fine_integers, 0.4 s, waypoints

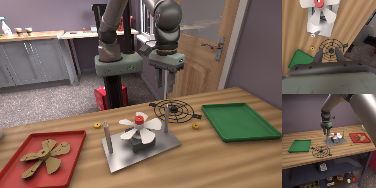R 640 139 1007, 0 0 -100, -88 -48 0, 40. Base. Camera 1082 -63 1258, -84 22 -50, 27 96 -3
64031,13864,100747,-26996,16060,-37,3987,0,0,0

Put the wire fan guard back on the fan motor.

59904,19728,96571,-28803,12469,60,3987,0,64,0
